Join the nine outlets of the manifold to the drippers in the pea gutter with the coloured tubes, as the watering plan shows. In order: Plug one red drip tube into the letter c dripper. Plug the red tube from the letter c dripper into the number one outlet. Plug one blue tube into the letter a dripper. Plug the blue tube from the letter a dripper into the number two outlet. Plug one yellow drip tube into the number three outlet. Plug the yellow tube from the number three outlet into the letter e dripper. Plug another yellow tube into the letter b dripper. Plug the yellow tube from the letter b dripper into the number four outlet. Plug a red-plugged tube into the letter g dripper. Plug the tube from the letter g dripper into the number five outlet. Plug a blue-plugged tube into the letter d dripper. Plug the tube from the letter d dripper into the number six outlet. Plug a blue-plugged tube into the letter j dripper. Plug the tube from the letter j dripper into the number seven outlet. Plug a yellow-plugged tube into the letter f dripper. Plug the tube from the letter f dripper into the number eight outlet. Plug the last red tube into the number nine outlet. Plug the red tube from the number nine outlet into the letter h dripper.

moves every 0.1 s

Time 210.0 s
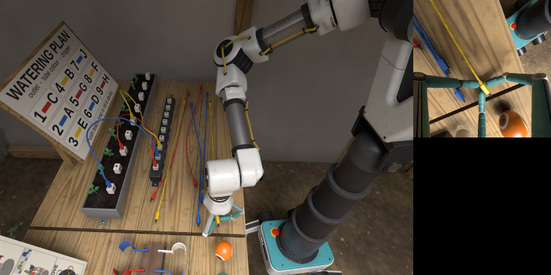C549 R507701329500600500552500414014t500487666i513507667m488506666e520602415

R501476500
R501483500
hold
Ri494497497m505500499
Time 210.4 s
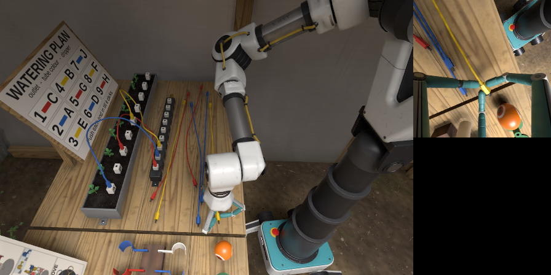C549 R507696330500600500552500414014t500488666i513507667m488506666e519599417

hold
hold
hold
R496493501500496503500t500502499i493497496m505499498
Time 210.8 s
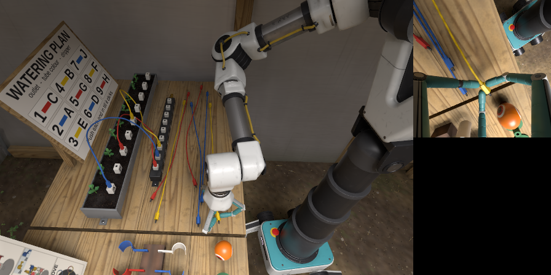C549 R507696330500600500552500414014t500488666i513507667m489506667e519599417

R490487504499492507500t500505497i490495494m508498496
R483479507498487512500i489495494m509497496
R478473510498483516500e495480523
R473467513498479519500t500505498m508495496e495476527
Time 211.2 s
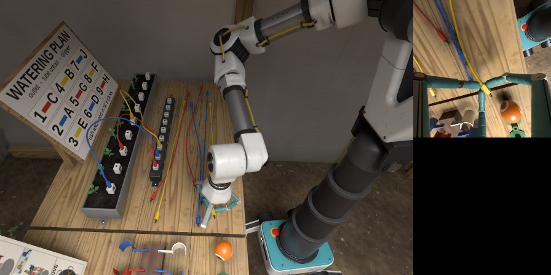C549 R501690332487599497563506422010t500489664i512507667m491504665e518596421

R469462514499477522500t500505498i490494495m507496496e495473529
R466460516501476524500i490493495
R465458516502477525500i490493495m507499497
R464458516504477526500t500505498
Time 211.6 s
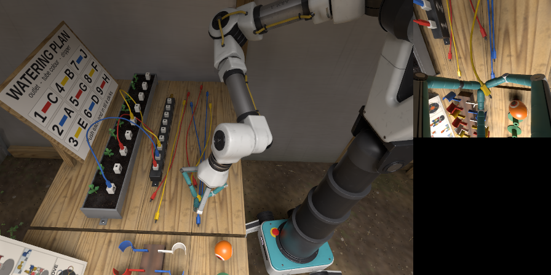C549 R488678337464593492577524440009t500490664i511508668m492502665e517588429

R463460516505479526500
R461465519508480526500
R457469522510483526500
R454475524513485525500
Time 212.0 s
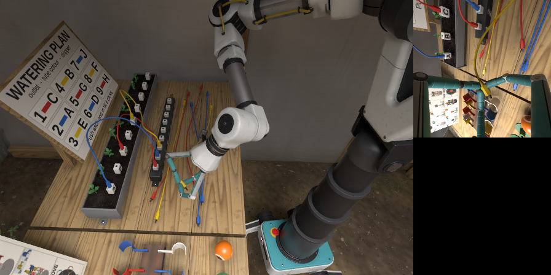C549 R474666343442581489577550460008t500491664i511508668m492502665e517581436

R452478526515487525500
R451481526517487525500e499486508
R451481527518488526500e498487505
R451482527520489525500
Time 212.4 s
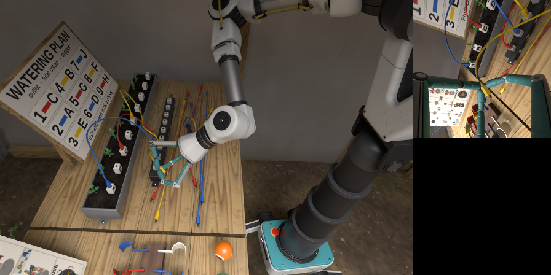C549 R457659352424564493564574482008t500491664i511508668m492502665e517577439

R452481526521489525500
R453482525523490524500e502501503
R454485524524491524500e503506501
R454495523525494522500e502515493
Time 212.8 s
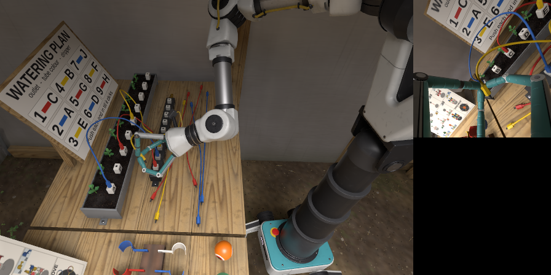C549 R441653361410544498544589508008t500491664i511509668m492502665e516576440

R455506520525497520500e502524485
R457517516524501517500e500529475
R461524513521503514500
R466526510517503510500
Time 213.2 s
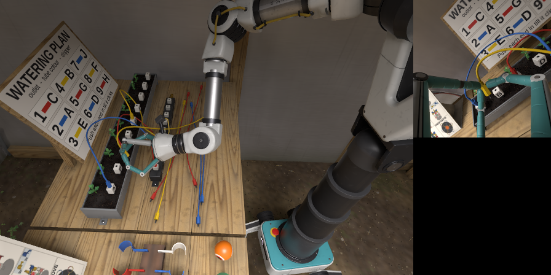C549 R427657367404527507528591531008t500491664i511509668m492502665e516583433

R471525507513503507500e501526472
R477522505509502505500e505525480
R483519503e506522485
R490513502
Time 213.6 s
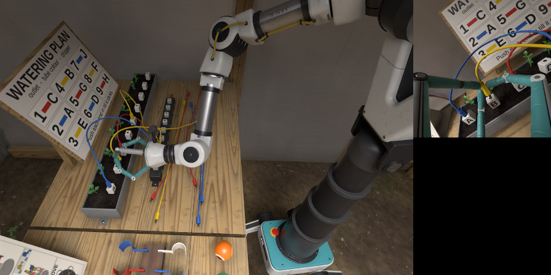C549 R419664369403521511524589539008t500491664i511509668m492502665e517591425

R495506501
hold
hold
hold
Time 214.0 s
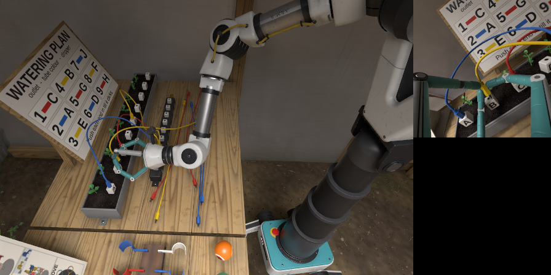C549 R418666369403521511524589540008t500491664i511509668m492502665e517593424

hold
hold
hold
hold
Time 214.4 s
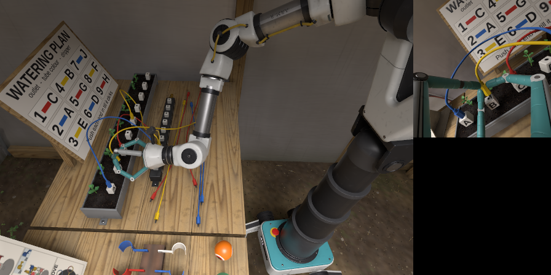C549 R418665369403521511524589539008t500491664i511509668m492502665e517593424

hold
hold
hold
hold
